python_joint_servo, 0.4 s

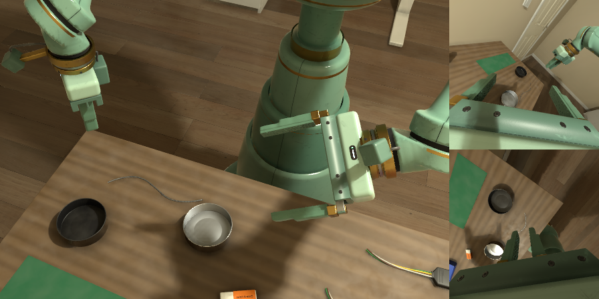R joints 50 19 -53 58 76 -102 95, 539 -212 998, 4 -3 -100, -58 -81 0, 22. L joints 19 17 -11 77 101 -70 149, 528 133 1068, 44 -82 -37, -75 -56 36, 110. Torso joints 550. Camera 871 253 1560, -54 -32 -78, -51 86 0
right.servo_j([0.879, 0.326, -0.917, 1.008, 1.324, -1.776, 1.663])
right.gripper.move(0.022)
left.servo_j([0.337, 0.294, -0.189, 1.350, 1.770, -1.221, 2.608])
left.gripper.move(0.110)
torso.move(0.550)

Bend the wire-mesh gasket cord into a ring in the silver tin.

right.servo_j([0.852, 0.314, -0.848, 1.029, 1.286, -1.817, 1.663])
left.servo_j([0.351, 0.361, -0.281, 1.365, 1.817, -1.133, 2.595])
torso.move(0.525)
